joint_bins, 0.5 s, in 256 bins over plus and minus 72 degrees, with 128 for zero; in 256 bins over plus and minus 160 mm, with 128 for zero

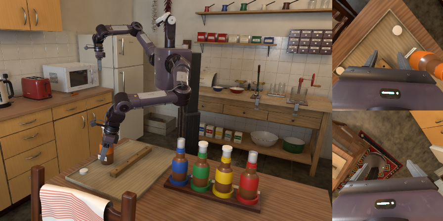R joints -25 142 29 93 -79 45 123, 488 -337 424, 0 0 -100, 0 -100 0, 110. L joints 35 63 -33 75 -68 -18 -105, 553 470 112, 33 -4 -94, -12 -99 0, 57. Torso joints 775. Base. Camera 613 1503 646, -33 -90 -29, -94 33 3

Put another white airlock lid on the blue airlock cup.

128 128 128 128 128 128 128 255 153 103 112 86 131 133 82 132 128 128 128 128
